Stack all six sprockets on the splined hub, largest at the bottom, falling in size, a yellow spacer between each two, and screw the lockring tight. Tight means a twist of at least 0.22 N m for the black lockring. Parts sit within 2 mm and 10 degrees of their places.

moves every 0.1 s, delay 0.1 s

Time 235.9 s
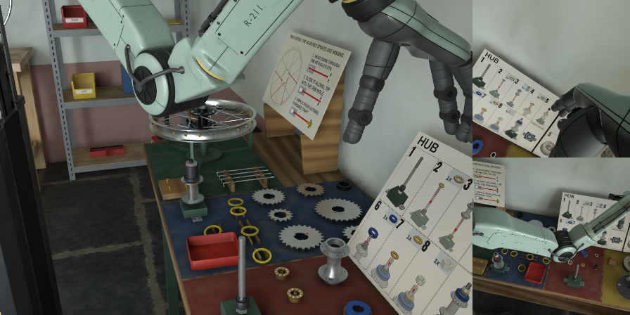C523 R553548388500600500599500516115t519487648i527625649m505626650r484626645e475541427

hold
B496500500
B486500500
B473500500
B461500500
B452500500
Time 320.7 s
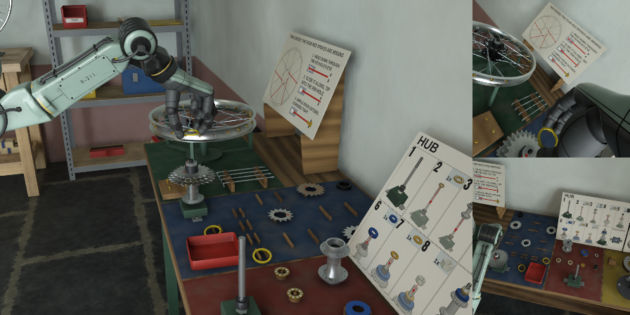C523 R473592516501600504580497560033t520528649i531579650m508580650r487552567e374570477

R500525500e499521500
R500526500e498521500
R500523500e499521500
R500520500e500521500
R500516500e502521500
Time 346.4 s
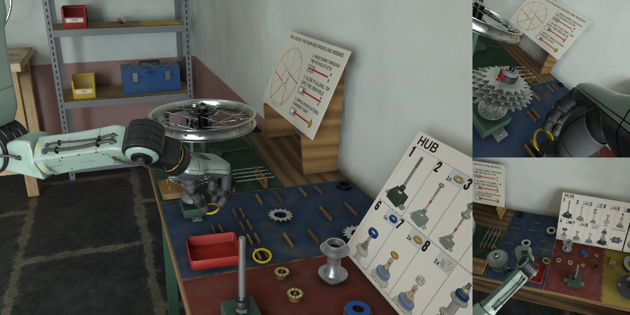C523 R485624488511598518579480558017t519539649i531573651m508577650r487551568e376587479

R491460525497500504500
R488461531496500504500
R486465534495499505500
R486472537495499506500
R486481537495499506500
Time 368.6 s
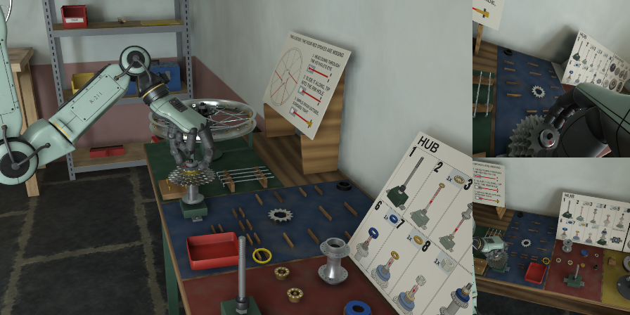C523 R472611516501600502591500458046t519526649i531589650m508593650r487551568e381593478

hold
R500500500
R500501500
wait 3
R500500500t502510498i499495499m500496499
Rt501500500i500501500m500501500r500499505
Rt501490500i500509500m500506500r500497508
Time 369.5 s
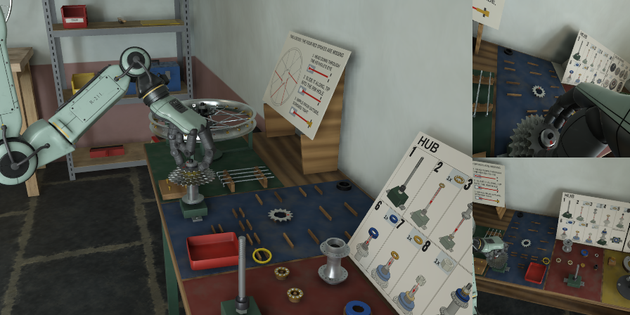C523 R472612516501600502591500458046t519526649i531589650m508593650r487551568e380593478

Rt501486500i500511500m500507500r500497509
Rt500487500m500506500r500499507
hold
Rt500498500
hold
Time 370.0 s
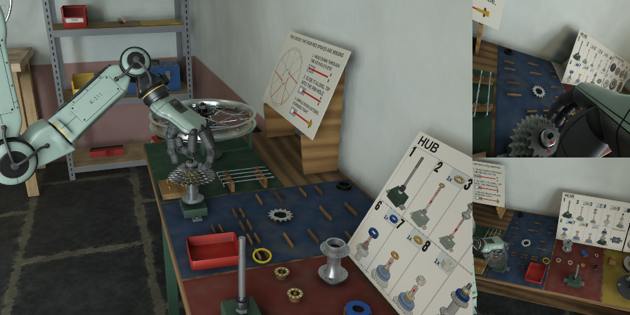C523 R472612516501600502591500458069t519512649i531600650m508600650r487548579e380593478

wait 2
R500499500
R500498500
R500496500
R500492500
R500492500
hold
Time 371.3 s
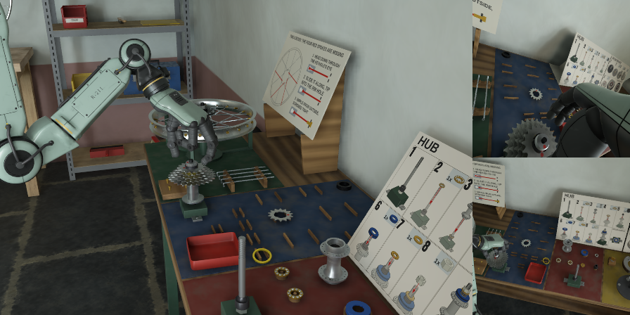C523 R473605514501600502590500456066t520513649i531599650m508599650r487548579e383593479

R527494466503514503500t500511500i500489500m500489500
R531505459503516504500t500510500i500489500m500489500
R532512457503517504500t500509500i500494500m500495500
R532518457503518503500t500502500i500495500m500495500
R531521458503518502500t500503500
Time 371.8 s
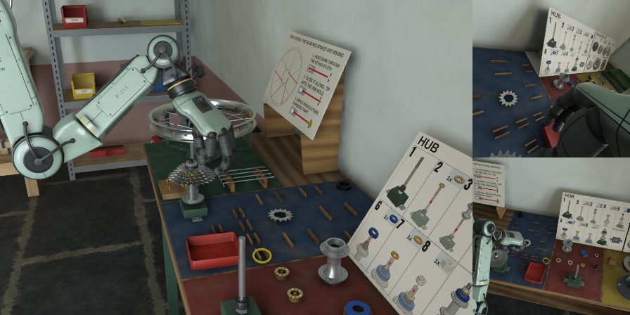C523 R488606495496599509574510434037t520528649i531584650m508584650r487548579e394592483

R530523459503517501500t500504499i500495499m500497499
R530525460503517501500t500501500i500499500m500499500
R529527461503516501500t500501500
R528528462503516501500
R525528465503515500500i500501500
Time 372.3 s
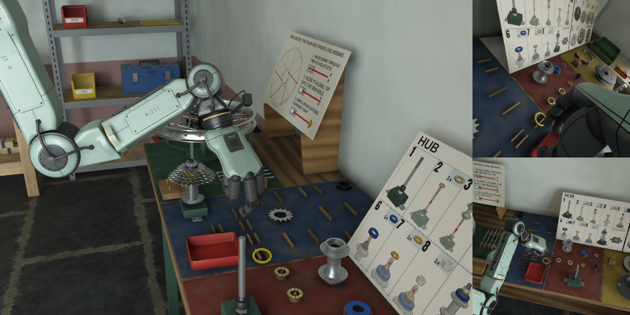C523 R504620473496598518550518415032t520530649i531581650m508582650r487548579e407590480

R521526470502512499500
R515522479502509499500
R510518487501506500500
R505511493500503499500
hold
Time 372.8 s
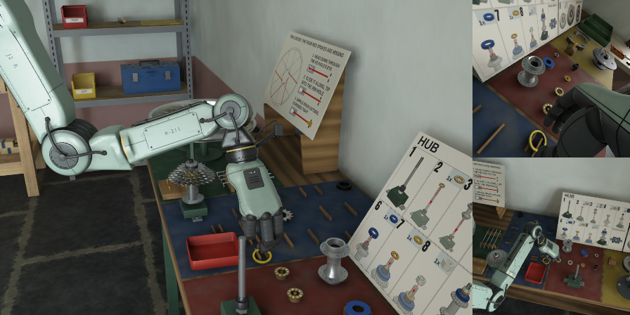C523 R513631461498597524534523409032t520531649i531582650m508582650r487548579e415587477

hold
hold
R500505500
R501510499
R500512498
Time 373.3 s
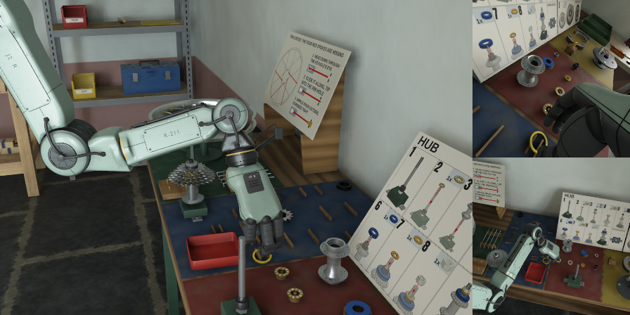C523 R513633460499597523534522408032t520531649i531582650m508582650r487548579e415588477

R500512498499501500500
R500512500
R500510502
R500507502
R500504502
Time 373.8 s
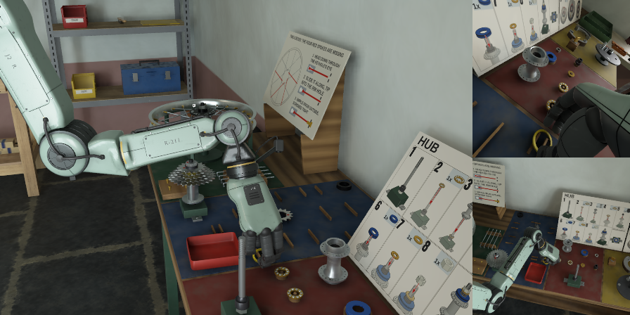C523 R513640460499597522533521408032t520531649i531582650m508582650r487548579e414588477

R500502501
R500502501
R500502500
R500501500
hold
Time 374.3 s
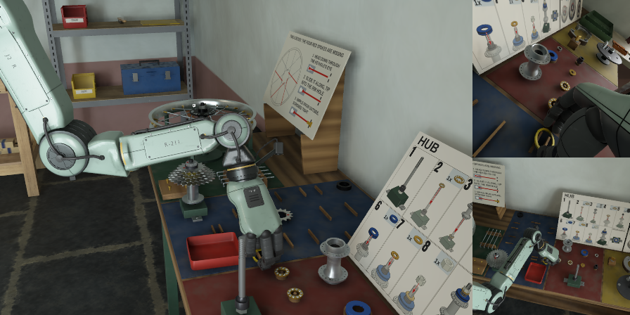C523 R513641461500597522533521408032t520531649i531582650m508582650r487548579e414588477

hold
hold
Rt500503500i500496500m500497500
Rt500505500i500494500m500495500
Ri500494500m500495500
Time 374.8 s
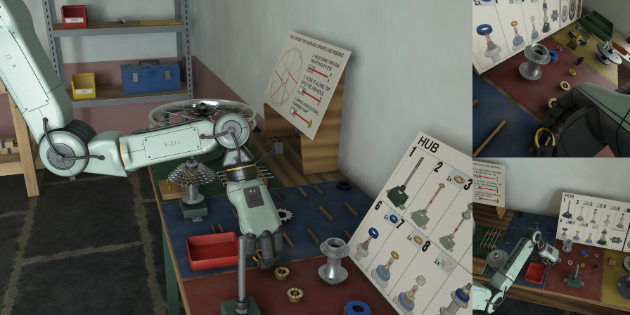C523 R513641461500597522533521408029t520532649i531580650m508580650r487548579e414588477

Rt500505500i500494500m500495500
Rt500504500i500494500m500501500
Rt500504500i500494500
Rt500505500i500493500m500502500
Rt500505500i500498500
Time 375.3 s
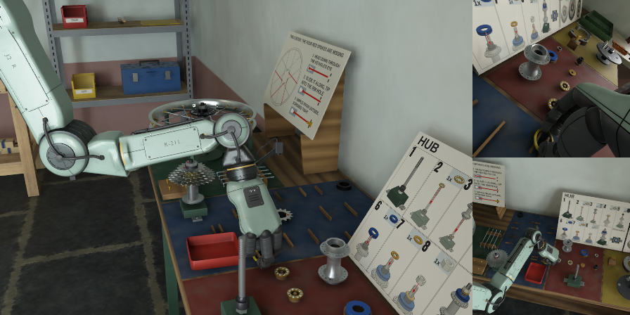C523 R513641460500597523533521408019t520538649i531572651m508578650r487548579e414588477

Rt500503499i499497498m500498499
Rt500506498i499495498m500496499r500500498
Rt500509497i498493498m500495499r500500496
Rm500497499
Rr500500496
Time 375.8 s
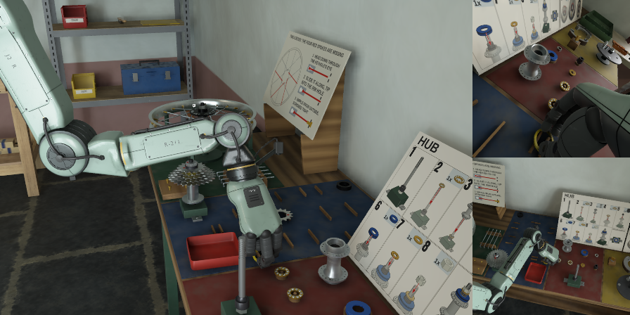C523 R513641460500597523533521408017t519538649i531571651m508576650r487548576e414588477

Rr500500497
R500500500r500500497
Rr500501497
hold
R499499500r500501497
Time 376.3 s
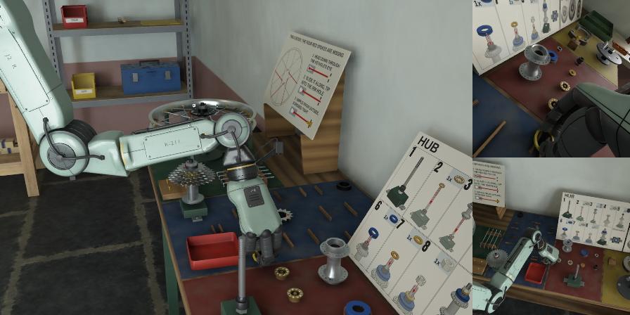C523 R513640461500597522533521408015t519538649i531572651m508574648r487549572e414588477

hold
R500499500r500501497
hold
R500499500
R500498500r500502499
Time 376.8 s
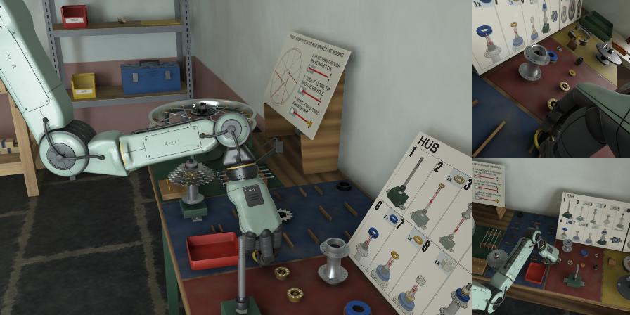C523 R513640461500597522533521408015t519539649i531572651m508574648r487550568e414588477

R500497500
R500495500
R500492500
R500489500
R500486500
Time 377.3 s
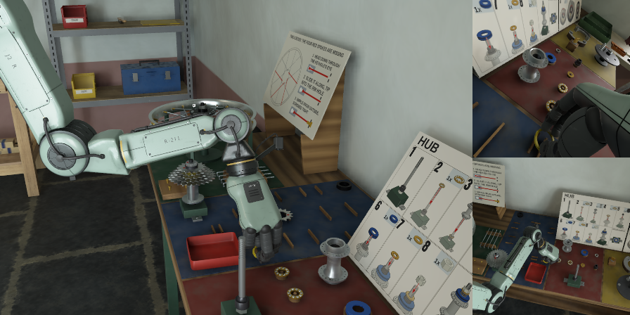C523 R513637460500597522533521408015t518539649i531572651m508574648r487552567e414588477

R500488500
R500494500
hold
hold
R496496506500497500500
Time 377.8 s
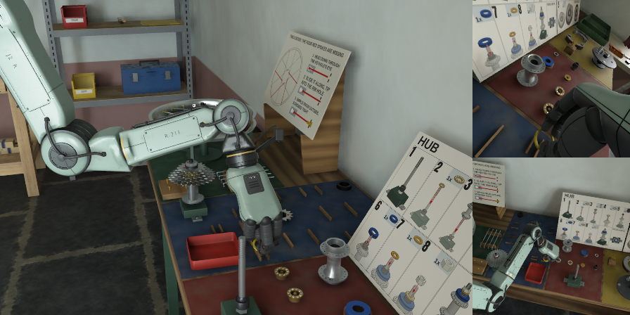C523 R513633460500597522533521408015t518539649i531572651m508574648r487552567e415588477

R491490513499495500500
R486486518497493500500
R483484522497491499500
R480481527497489499500
R478479530497488499500
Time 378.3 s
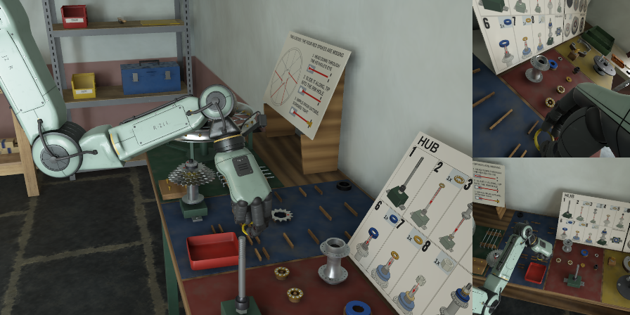C523 R507627469498598518544517412015t518539649i531572651m508574648r487552567e409589479

R477478532496487499500
R476477533496487499500
R475477534497487499500
R475478534497486499500
R475479534496486499500
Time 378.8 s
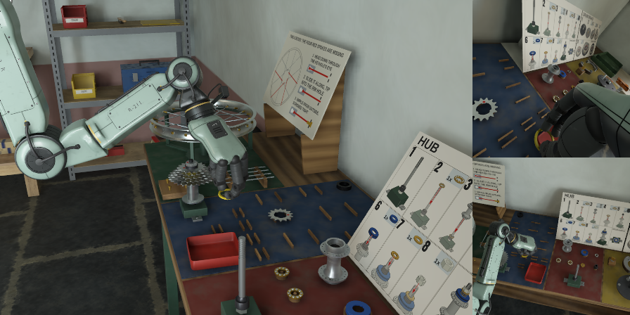C523 R493614487498599510565509424015t518539649i531572651m508574648r487552567e397592482

R474479534497486498500
R474480535497486498500
R474482535497486498500
R475485533498487498500
R477490530498488498500
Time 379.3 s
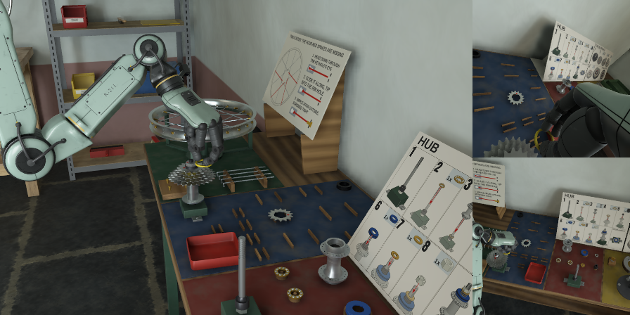C523 R479603505502600502583500444015t518539649i531572651m508574648r487552567e389593482

R482499524498490498500
R488508517499493499500
R494513510500496500500
R498514503
R500509500
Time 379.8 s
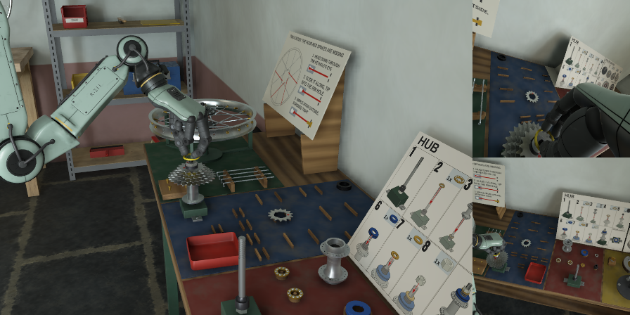C523 R472605515504600499589496455015t518539649i531572651m508574648r487552567e383593480

hold
hold
R499500501501500500500
R499501501
R499503500
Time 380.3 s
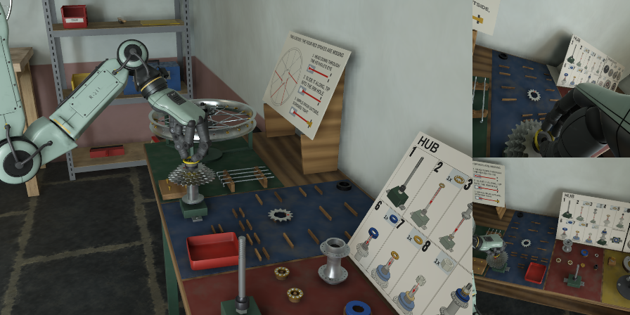C523 R472607515504600501589497455015t518539649i531572651m508574648r487552567e382593479

R500504500
R500504500
R500504500
hold
hold
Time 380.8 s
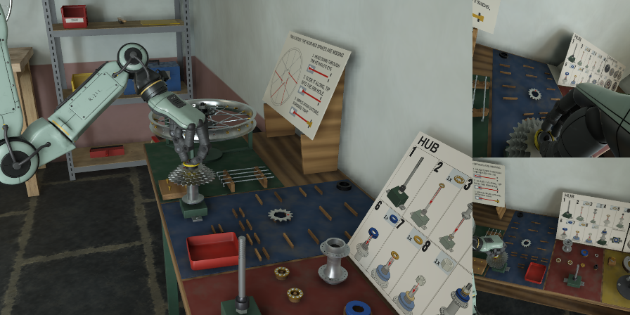C523 R472609515504600501589497455015t518539649i531572651m508574648r487552567e381593478

hold
Rt502507498i499494497r500499501
Rt501501499i500500498m500503501r500498505
R500501500t501494500i500507499m500506501r500497509
Rt501492500i500508499m500507501r500500508
Ri500508500r500499507
Ri500504500r500499505
